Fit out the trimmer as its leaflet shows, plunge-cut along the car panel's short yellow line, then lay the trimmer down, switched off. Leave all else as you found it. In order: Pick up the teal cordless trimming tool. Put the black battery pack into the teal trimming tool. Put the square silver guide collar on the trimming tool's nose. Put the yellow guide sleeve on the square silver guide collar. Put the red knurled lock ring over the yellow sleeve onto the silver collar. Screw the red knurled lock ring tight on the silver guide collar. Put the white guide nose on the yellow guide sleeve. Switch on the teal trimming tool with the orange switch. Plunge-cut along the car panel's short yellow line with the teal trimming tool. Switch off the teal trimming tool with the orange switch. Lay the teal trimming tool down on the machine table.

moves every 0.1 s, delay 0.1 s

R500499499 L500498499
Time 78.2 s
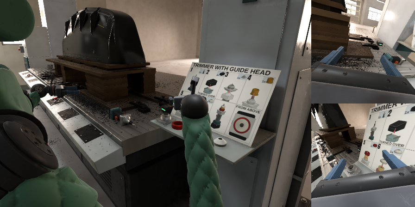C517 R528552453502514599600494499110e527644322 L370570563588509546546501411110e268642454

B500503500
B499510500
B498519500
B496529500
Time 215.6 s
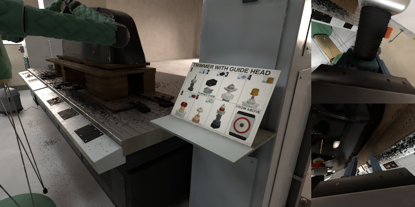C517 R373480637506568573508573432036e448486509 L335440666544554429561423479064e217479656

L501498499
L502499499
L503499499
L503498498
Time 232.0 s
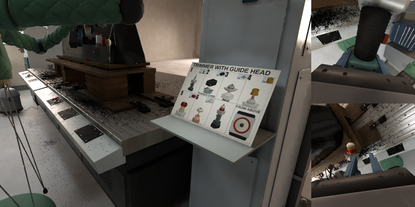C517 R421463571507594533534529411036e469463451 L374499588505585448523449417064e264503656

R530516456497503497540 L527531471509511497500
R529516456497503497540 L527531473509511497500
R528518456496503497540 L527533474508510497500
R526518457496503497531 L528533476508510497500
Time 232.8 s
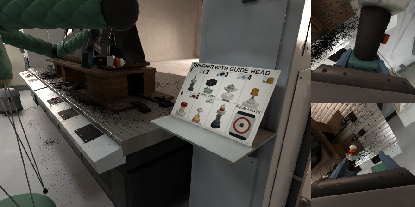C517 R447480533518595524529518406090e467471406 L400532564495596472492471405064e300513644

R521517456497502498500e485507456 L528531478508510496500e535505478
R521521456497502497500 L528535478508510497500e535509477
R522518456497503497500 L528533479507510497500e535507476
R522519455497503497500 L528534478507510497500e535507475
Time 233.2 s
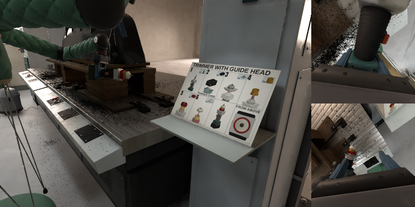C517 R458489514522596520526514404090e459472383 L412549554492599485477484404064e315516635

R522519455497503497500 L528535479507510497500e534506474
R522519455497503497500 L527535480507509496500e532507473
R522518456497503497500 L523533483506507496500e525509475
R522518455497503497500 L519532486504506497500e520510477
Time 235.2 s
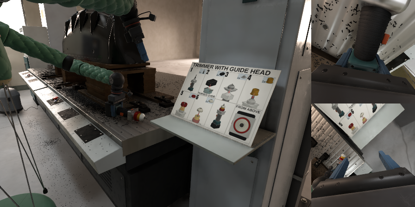C517 R486513461533594505515500401090e428465338 L436602537494600504455501411064e338531609

R496498502
hold
R498498501
hold
hold
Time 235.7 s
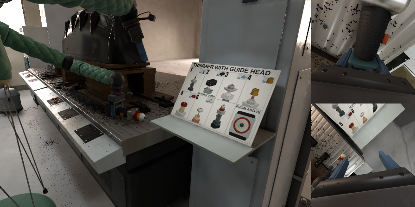C517 R486513462533594505515500401090e428465339 L436602537494600504455501411064e338531609

L499494500498500498500
L498496501
L498497501
L498498500499500498500
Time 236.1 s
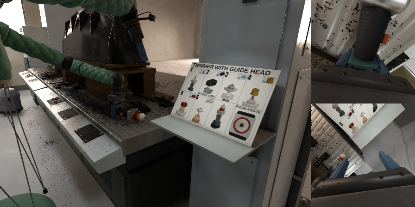C517 R486513462533594505515500401090e428465339 L436603538494600503455500411064e337532610

L499499499
L499500500
L499499500
L499498500
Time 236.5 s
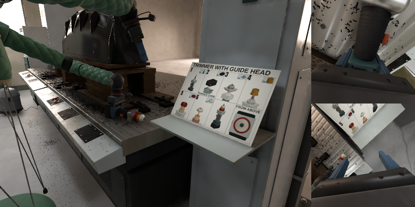C517 R486513462533594505515500401090e428465339 L436605538494600503455500411064e337532609

L499498499
L499497499
L499497499
L499499500
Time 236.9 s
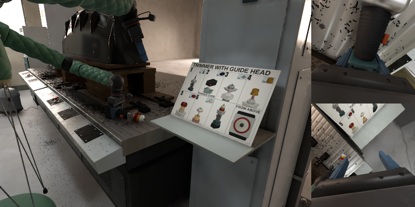C517 R486513462533594505515500401090e428465339 L436606538494600503455500411064e337533609

L499500500
L499494500
hold
hold
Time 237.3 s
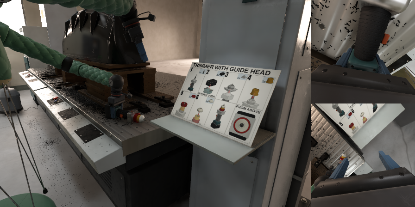C517 R486513462533594505515500401090e428465339 L436606538494600503455500411064e337533609

hold
hold
hold
L499498499500500500524
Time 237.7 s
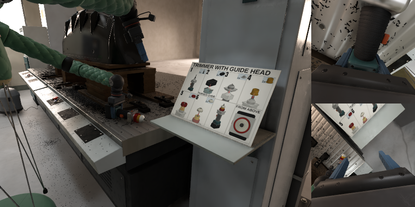C517 R486513462533594505515500401090e428465339 L436606538494600503455500411064e337533609

hold
L499499500
hold
L499497500
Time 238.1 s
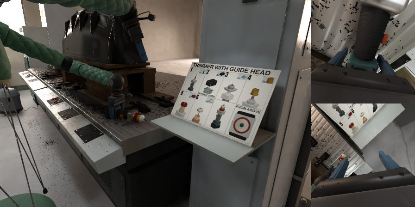C517 R486513462533594505515500401090e428465339 L436606538494600503455500411088e337533609

L499490500
L500481500
L500472499
L498465499500500498500
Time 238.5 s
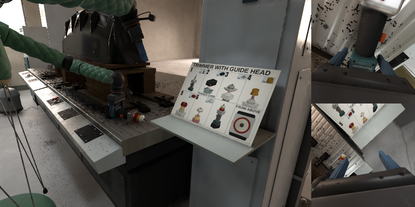C517 R486513462533594505515500401090e428465339 L436599537494600503455500411088e338530610

L495458500500501495500
L488458500500501492500
L482460500500501488500
L478465500500502485500
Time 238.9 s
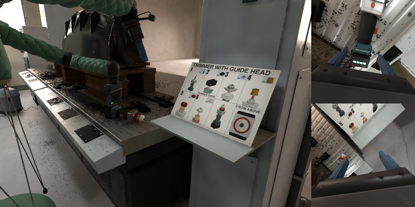C517 R486513462533594505515500401090e428465339 L433584537504600503454504411088e335525616

L477467500500502484500
L477469500500502485500
L480474500500501488500
L485479500500501490500
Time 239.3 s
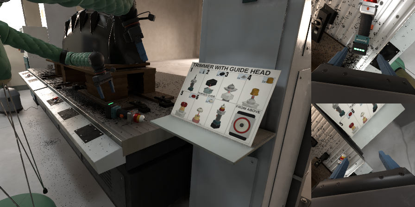C517 R485513462533594505515500401090e428465339 L424571537526597503454515413088e325522627

L490485500500501493500
L493491500500501496500
hold
hold
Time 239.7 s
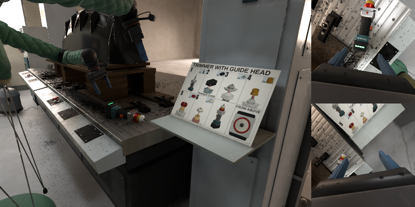C517 R486513462533594505515500401090e428465339 L421565537535594503454519413088e319521631

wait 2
L498498501
L498499502
L497499503
hold
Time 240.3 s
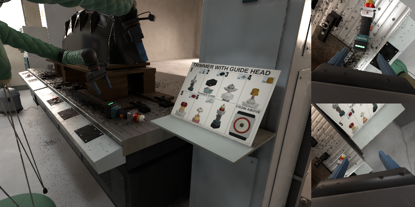C517 R486513462533594505515500401090e428465339 L420566538534594503454519413088e318521631

hold
hold
hold
hold
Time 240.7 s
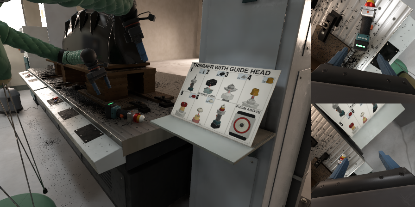C517 R486513462533594505515500401090e428465339 L420566538534594502454519413088e318521632

hold
hold
hold
hold
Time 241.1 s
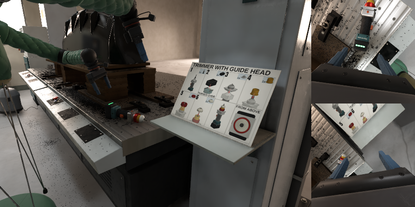C517 R486513462533594505515500401090e428465339 L420566538534594502454519413088e318521632

hold
hold
hold
hold
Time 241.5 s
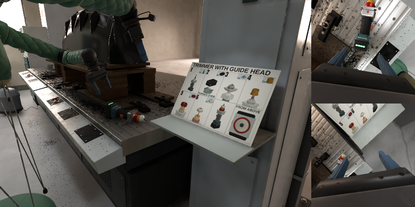C517 R486513462533594505515500401090e428465339 L420566538534594502454519413088e318521632

done
